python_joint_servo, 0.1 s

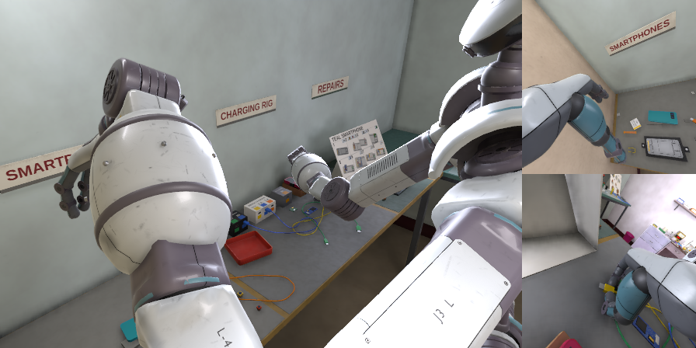R joints 52 0 62 65 -73 -109 117, 509 -612 -2, -7 -2 -100, -99 -8 7, 4, tips 24 40 132, 27 74 135, 8 54 92. L joints 68 70 -36 117 63 -91 45, 620 415 488, 0 0 -100, -99 -17 1, 119, tips 22 14 152, 30 -130 154, 6 -130 154. Torso joints 558. Base. Camera 137 771 825, 41 -80 -44, -89 -46 0
right.servo_j([0.915, -0.004, 1.075, 1.126, -1.275, -1.906, 2.048])
right.gripper.move(0.004)
right.move_thumb(0.024, 0.040, 0.132)
right.move_index(0.027, 0.074, 0.135)
right.move_middle(0.008, 0.054, 0.092)
left.servo_j([1.181, 1.221, -0.627, 2.034, 1.105, -1.585, 0.782])
left.gripper.move(0.119)
left.move_thumb(0.022, 0.014, 0.152)
left.move_index(0.030, -0.130, 0.154)
left.move_middle(0.006, -0.130, 0.154)
torso.move(0.558)
base.move(0.000, 0.000, 0.000)

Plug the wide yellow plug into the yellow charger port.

right.servo_j([0.915, -0.002, 1.077, 1.118, -1.274, -1.906, 2.050])
right.gripper.move(0.000)
right.move_thumb(0.025, 0.044, 0.131)
right.move_index(0.028, 0.070, 0.133)
right.move_middle(0.008, 0.054, 0.088)
left.servo_j([1.183, 1.220, -0.626, 2.034, 1.104, -1.588, 0.782])
